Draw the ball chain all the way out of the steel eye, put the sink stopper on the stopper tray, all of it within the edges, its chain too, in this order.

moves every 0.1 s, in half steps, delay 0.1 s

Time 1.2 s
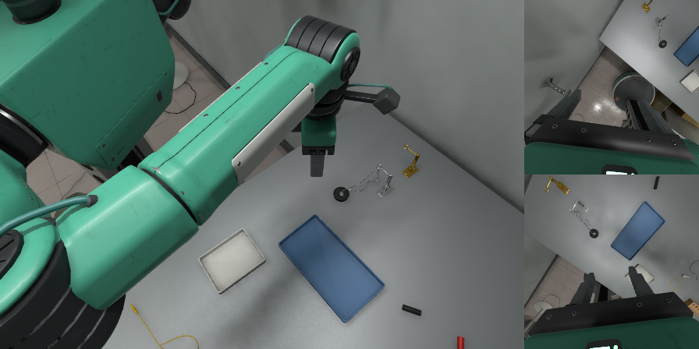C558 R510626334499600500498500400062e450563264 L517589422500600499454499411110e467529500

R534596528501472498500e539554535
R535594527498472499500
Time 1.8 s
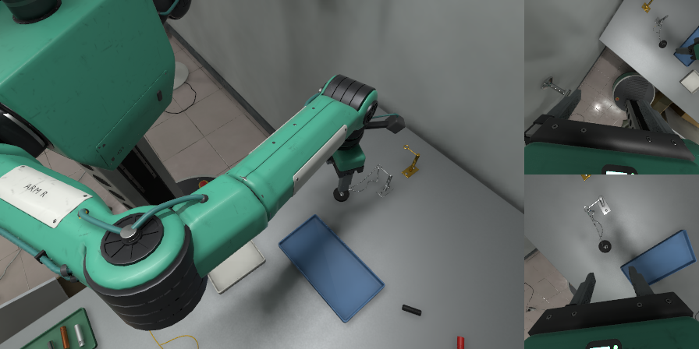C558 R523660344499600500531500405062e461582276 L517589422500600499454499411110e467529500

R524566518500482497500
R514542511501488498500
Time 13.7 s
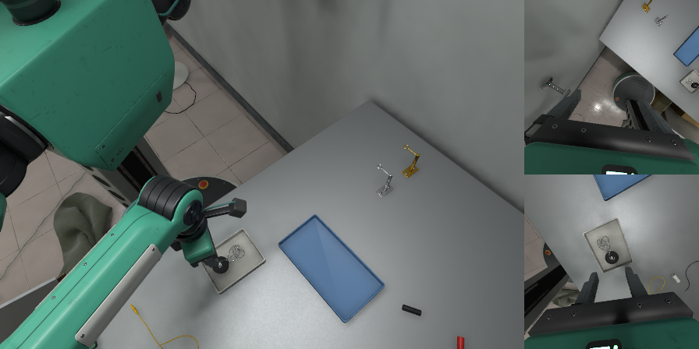C558 R452656305500600500539500408050e405586226 L516589422500600499454499411110e467529500

hold
hold
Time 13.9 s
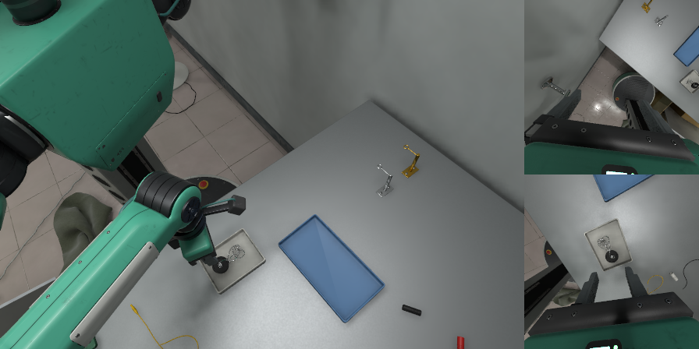C558 R452655304500600500539500408050e405585226 L517589422500600499454499411110e467529500

R497500500
hold
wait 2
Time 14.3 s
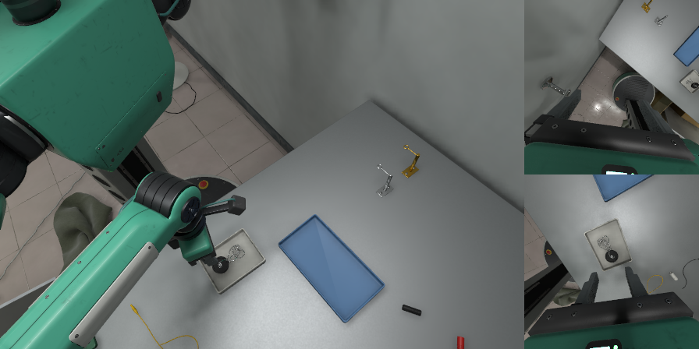C558 R452655304500600500539500408050e405585226 L516589422500600499454499411110e467529500

R499500502
R500500503
hold
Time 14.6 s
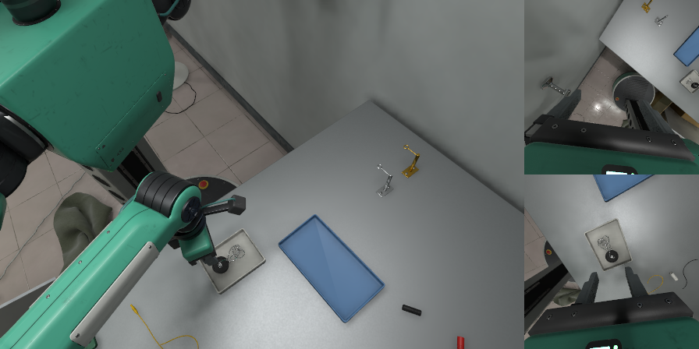C558 R452655305500600500539500408050e406585226 L516589422500600499454499411110e467529500

hold
hold
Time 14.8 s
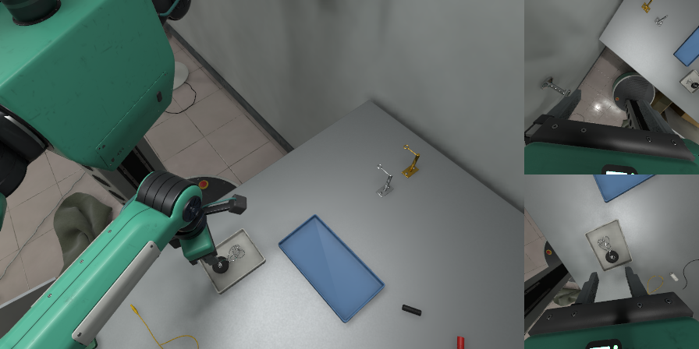C558 R452655305500600500539500408050e406585226 L517589422500600499454499411110e467529500

hold
hold
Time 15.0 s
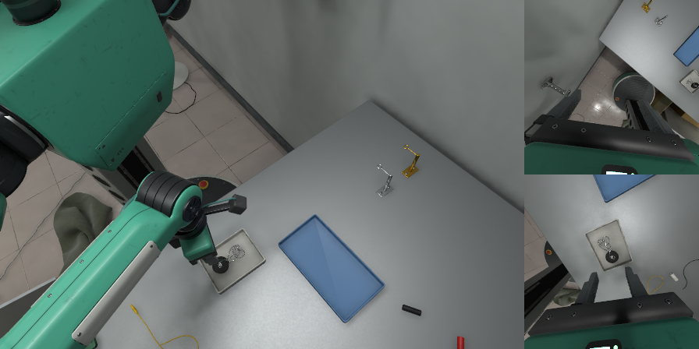C558 R452655305500600500539500408050e406585226 L516589422500600499454499411110e467529500

hold
hold
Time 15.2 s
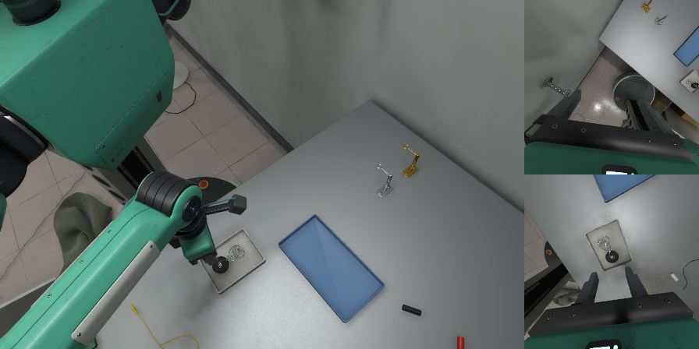C558 R452655305500600500539500408050e406585226 L516589422500600499454499411110e467529500

hold
hold
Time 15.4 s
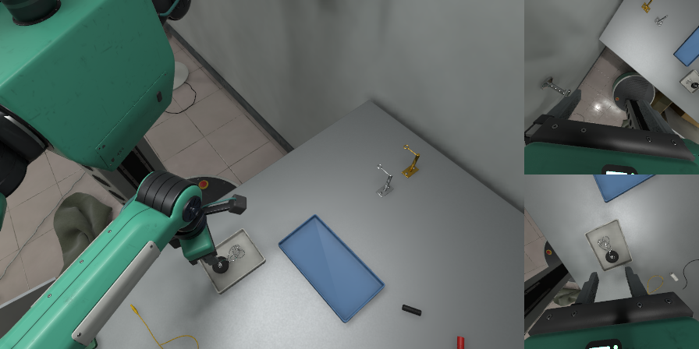C558 R452655305500600500539500408050e406585226 L516589422500600499454499411110e467529500

done
